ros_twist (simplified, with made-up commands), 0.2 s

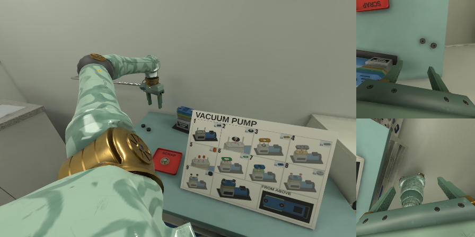R 448 -157 1022, 0 0 -100, 0 -100 0, 110. L 258 749 1010, 0 0 -100, -54 84 0, 65. Base. Head 67 33. Camera 117 82 1353, 33 77 -55, 92 -39 0

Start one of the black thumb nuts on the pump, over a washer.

right_twist: {linear: {x: 0.000, y: 0.000, z: 0.000}, angular: {x: 0.00, y: 0.00, z: 0.00}}
right_gripper: {position: 0.110}
left_twist: {linear: {x: -0.140, y: 0.061, z: -0.143}, angular: {x: 0.00, y: -0.01, z: 1.67}}
left_gripper: {position: 0.039}
cmd_vel: {linear: {x: 0.000, y: 0.000}, angular: {z: 0.00}}
head: {pan: 0.00, tilt: 0.00}
